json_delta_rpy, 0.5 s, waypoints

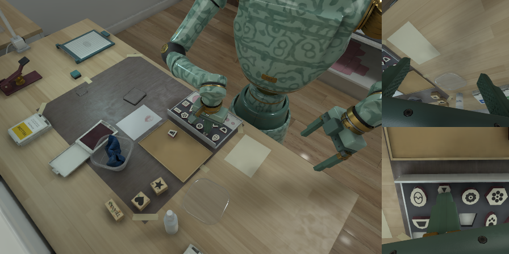R 437 -123 29, 1 0 -100, -4 -100 0, 0. L 467 196 176, 21 -36 -91, 86 50 0, 100. Base. Camera 951 60 753, -54 -26 -80, -46 89 2

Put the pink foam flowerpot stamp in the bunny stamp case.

{"right": {"position": {"x": 3.5, "y": -8.8, "z": 17.2}, "rotation": {"roll": 0.1, "pitch": -0.2, "yaw": 0.0}}, "left": {"position": {"x": -0.3, "y": -0.1, "z": 1.0}, "rotation": {"roll": 0.0, "pitch": -0.1, "yaw": 0.0}}, "base": {"forward": 0.0, "left": -0.1, "turn_left": 0.0}}
